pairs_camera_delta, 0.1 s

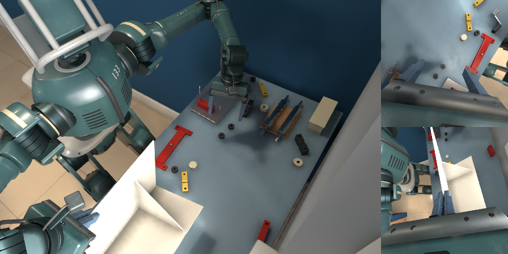R -200 179 581, 24 4 97, 83 51 -22, 3. L 119 -45 996, -8 81 58, -95 -24 21, 94. Base. Camera 950, -7 -60 -80

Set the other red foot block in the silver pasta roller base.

R: position x=+0 y=+0 z=-1 rotation rx=+0.1 ry=+0.0 rz=+0.0 grip=+2 | L: position x=+11 y=+46 z=-20 rotation rx=+1.1 ry=-6.4 rz=-10.1 | base forward=+0 left=+0 turn_left=+0.0
